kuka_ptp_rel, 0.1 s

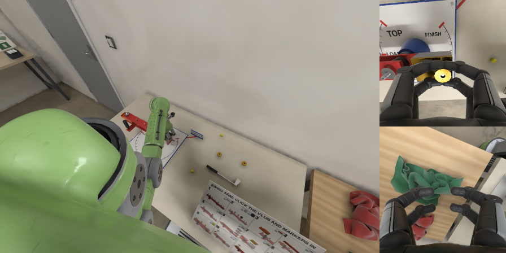R joints 72 -3 76 27 137 124 -44, 226 -644 195, 0 0 -100, -31 95 0, 28, tips 18 -22 130, 18 22 130, -18 22 130, -18 -22 130. L joints 30 -25 85 39 41 -121 95, 427 398 161, 0 1 -100, -11 -99 -1, 0, tips 18 6 129, 18 -5 129, -18 -5 129, -18 5 129. Torso joints 826. Base. Camera 96 37 865, 52 31 -79, 51 -86 0

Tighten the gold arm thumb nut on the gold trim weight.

R: GRIP(28.4)
L: PTP_REL {A1 0.27, A2 0.44, A3 -1.21, A4 1.28, A5 0.96, A6 -0.81, A7 -11.02}
